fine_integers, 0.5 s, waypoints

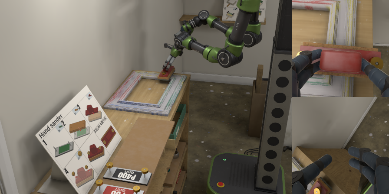R 524 -343 1025, 49 -13 -86, -73 -61 -32, 28, tips 0 -24 145, 12 22 146, -12 22 147. L 548 -89 948, 48 3 -87, -2 -100 -4, 58, tips 0 38 145, 12 -37 146, -12 -36 146. Base. Camera 64 1941 1781, 27 -85 -45, -96 -28 -3
52411,-34327,102497,-26075,13357,-7812,2847,0,-2357,14518,1152,2185,14648,-1152,2215,14656,54823,-8913,94790,-30091,378,-7764,5769,0,3822,14477,1152,-3743,14586,-1151,-3572,14586,0,0,0

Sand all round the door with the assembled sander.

52426,-34291,102497,-26087,13354,-7820,2865,0,-2364,14514,1152,2206,14660,-1152,2137,14645,68936,-9100,94788,-30066,376,-7812,4320,0,1007,13856,1152,-1171,13915,-1151,-1286,14047,14,20,2
